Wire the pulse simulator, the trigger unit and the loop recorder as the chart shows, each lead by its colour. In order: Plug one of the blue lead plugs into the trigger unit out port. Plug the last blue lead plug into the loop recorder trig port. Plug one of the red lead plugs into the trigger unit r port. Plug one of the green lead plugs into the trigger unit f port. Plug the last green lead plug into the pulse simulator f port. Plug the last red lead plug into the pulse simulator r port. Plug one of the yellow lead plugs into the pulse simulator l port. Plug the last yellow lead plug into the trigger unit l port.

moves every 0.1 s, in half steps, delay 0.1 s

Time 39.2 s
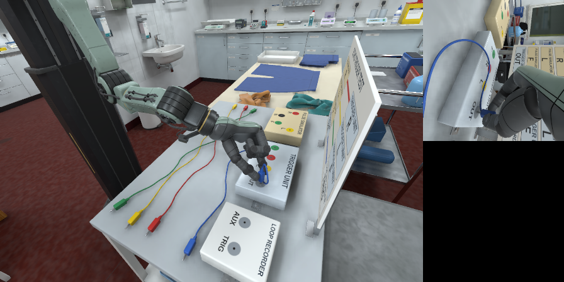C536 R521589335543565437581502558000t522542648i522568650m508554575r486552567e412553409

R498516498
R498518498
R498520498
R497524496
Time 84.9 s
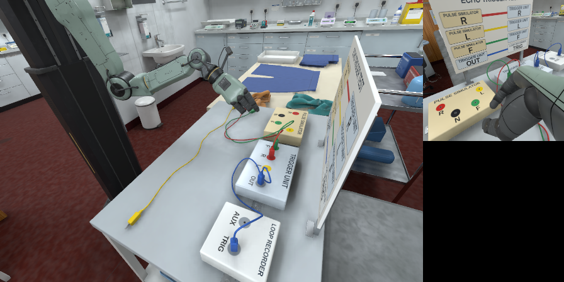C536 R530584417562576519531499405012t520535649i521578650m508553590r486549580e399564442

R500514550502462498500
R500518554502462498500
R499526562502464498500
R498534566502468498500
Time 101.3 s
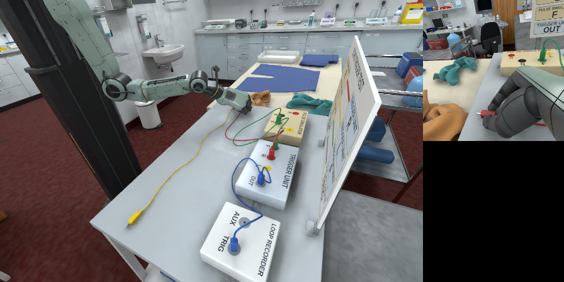C536 R529601454538576552583498444000t521541648i523568650m508553586r486549577e395565443

R517426492470482500500t503526490i504473488m500500496r500500497
R523440491468482502500m500500496r500500497
R530458487468482502500t504519494i500479491m500500496r500501497
R532470486468480500500t504516495i503482493m500500496r500501497
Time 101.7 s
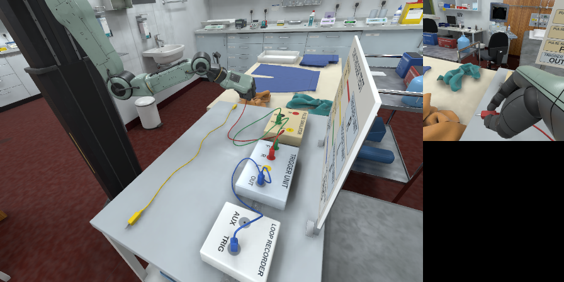C536 R533588452531587538589486457000t519542648i522568650m508553582r486549573e404562443

R532476484468480500500t503511497i502487496r500501497
R532480484468482500500t503513496i502486495m500500497r500501497
R532482484466482500500t503516495i503483494m500501497r500501497
R532488484466480500500t502514496i502486495r500501498
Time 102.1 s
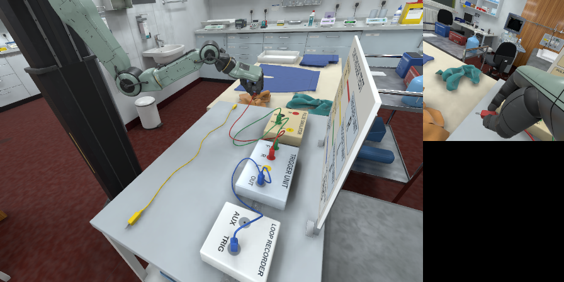C536 R540583447527594519594478475001t521541649i522568650m508553577r486550569e414559443

R534490484468480500500r500501499
R534490482468482500500t502516495i503483494
R534490482466482500500t502519493i503481492
R534490484468482500500t503522492i504478491
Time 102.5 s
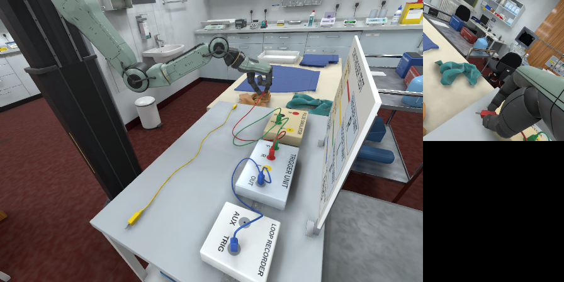C536 R547581443525597501597475493001t521541649i522568650m508554576r486551567e420556443

R534490484468482500500t503524491i504476490
R532492484468482498500t503527490i505474488
R532492484466480498500t503526490i501473487
R532492484466480500500t506526490i497473486
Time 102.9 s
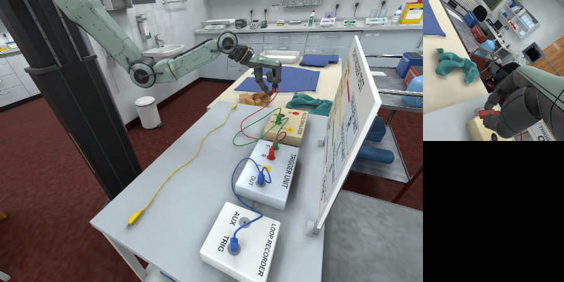C536 R555579438527594478596476516000t519542648i527567651m508554576r486551567e429551443

R532492482468482500500t508526490i503473488
R532496482468482500500
R532498482466482500500
R531504479468480500500
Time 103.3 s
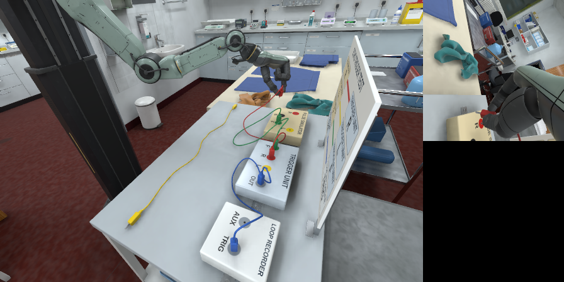C536 R563578433531586459592484535000t523541648i522568650m508554576r486551567e435547443

R531508478468480498500
R532520472468482498500
R530532469470482500500
R524538471476486499500
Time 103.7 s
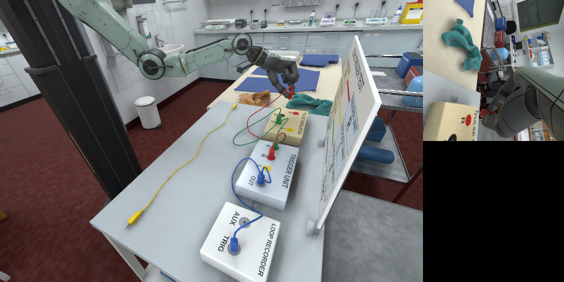C536 R570580427538574444586494551000t524541648i522568650m508554576r486551567e439544442

R517534476482490498500
R506520487490494499500
R500506496
Rt502524491i505477490
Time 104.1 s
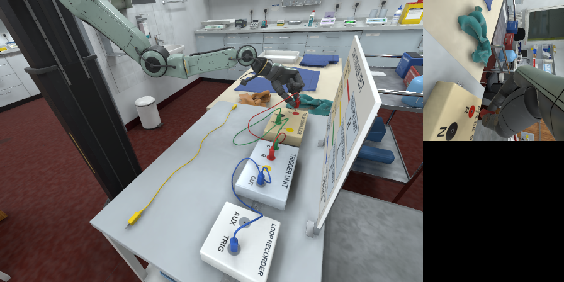C536 R574586423542567439582500557000t524541648i522568650m508554576r486551567e441543441

Rt501516495i503484494m500501499r500501499
Rt500511497i497487495
Rt504511497i491487494
Ri498487495m500500501
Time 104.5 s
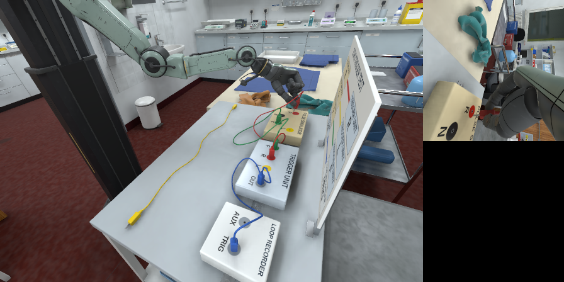C536 R574586423542567439582500557002t521540649i523568650m508555575r486552567e441543441

Rt504513496i501489496r500499501
hold
hold
hold
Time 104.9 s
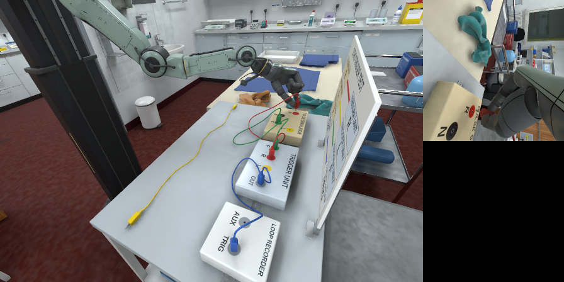C536 R574586423542567439582500557002t525540649i522568650m508554576r486552567e441543441

R502502498493494505500t500512496
R502506498487488510500
R502506500484484512500
R502506500485486510500
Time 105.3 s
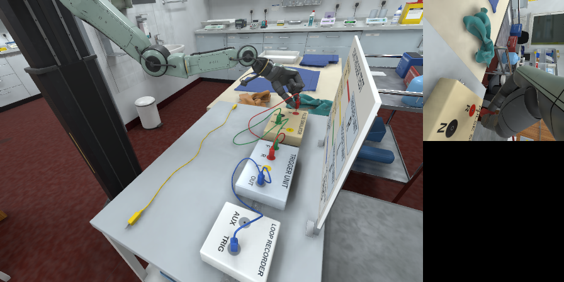C536 R574587422543565437579508561002t524540649i522568650m508555576r486551567e442541441

R502508500491492507500
R500510500
R498508498
R498510498
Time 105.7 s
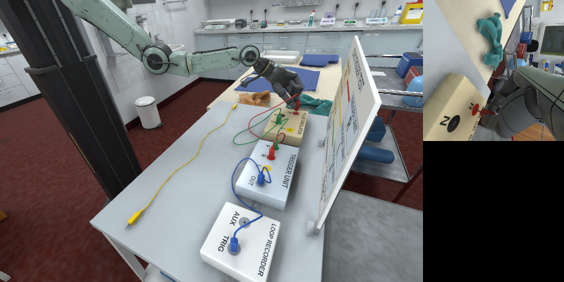C536 R574589422543563436575515565002t524540648i522568650m508555576r486551567e443540441

hold
Rt499513496i502486495
Rt500516495i503484494
Rt500519494i503481493
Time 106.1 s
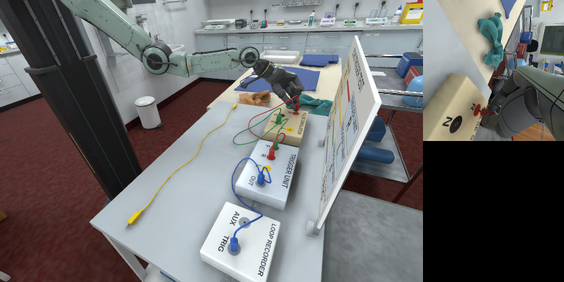C536 R574589422543563436575514565002t524540648i522568650m508555576r486551567e443540441

Rt500523492i504477490
R498506498t501525491i505474489
R498510498t501526490i505473488
R498516498500500500500
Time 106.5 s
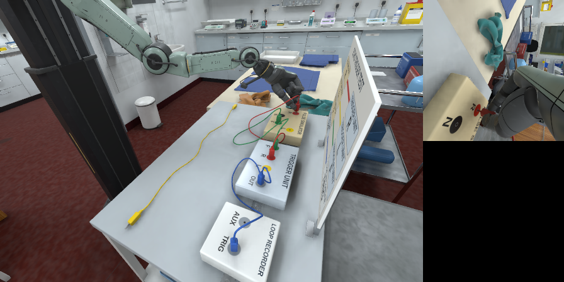C536 R574590422544563436575514565001t524541648i522568650m508555576r486551567e443540441

R498520496
R497520496
R495524495
R497528496
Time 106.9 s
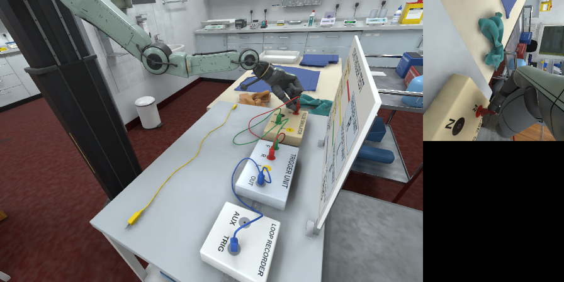C536 R574591422544563436575513565001t523542648i522568650m508555576r486551567e443540441

R497532494
hold
Rt501526490
hold
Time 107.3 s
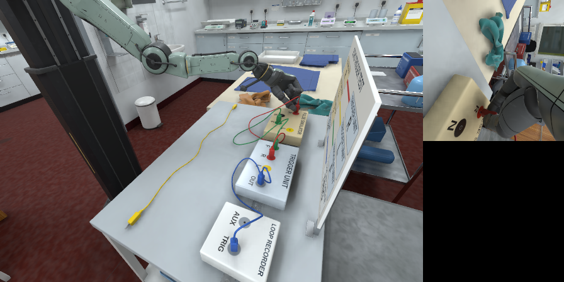C536 R574591423545562436575513565001t521542648i522568650m508555576r486551567e443540441

hold
hold
R495528491
R493528491
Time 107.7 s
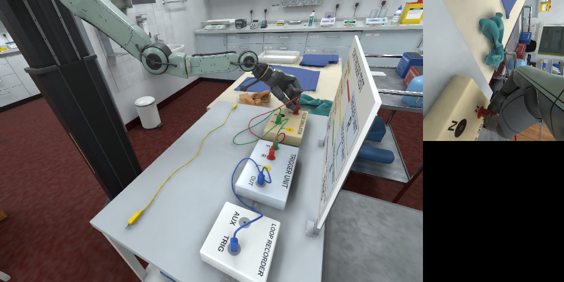C536 R574592423545562436575513565001t520542648i522568650m508555576r486551567e443541441

R493532489
R491536489
hold
hold
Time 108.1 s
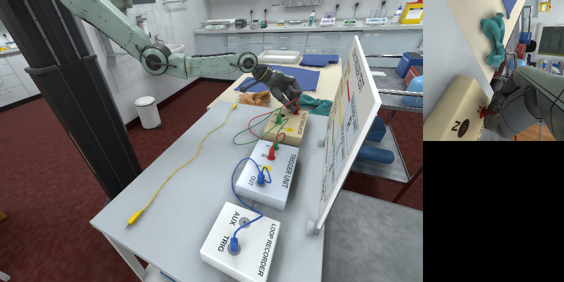C536 R574593422545562436575512565001t520542648i522569650m508555576r486551567e443541441

R497510494
R498496496
R500494498
hold
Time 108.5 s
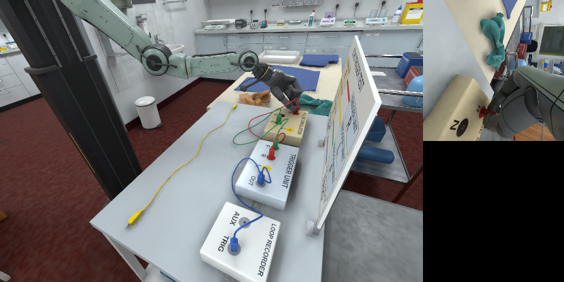C536 R574592422544563436575514565001t522542648i522568650m508555576r486551567e443541441

hold
R498500496t500520493i503479492
R498502496t500507498i501492498
R498504498t500499500i499500500
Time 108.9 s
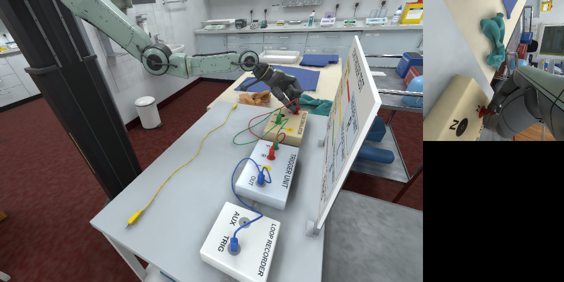C536 R574592422544563436575514565002t522541648i523569651m508555576r486551567e443541441

R498504498i500500499
Rt500499500i500500499
Ri501500500
Rt500497500i500502500
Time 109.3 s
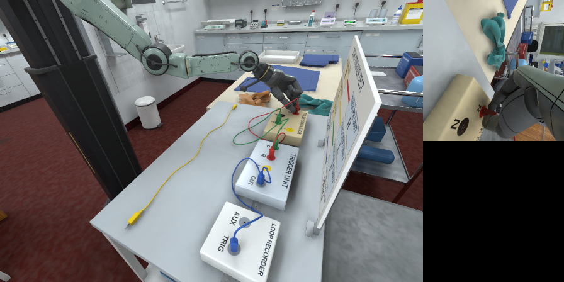C536 R574593422544563436575514565005t522540649i522572650m508555576r486551567e443541441

Rt499494500i499507500m500498503r500499503
Ri498508499m500499504r500499506
Rt498498500i498505499m500499509r500499506
R500498500i499501500m500501506r500499507
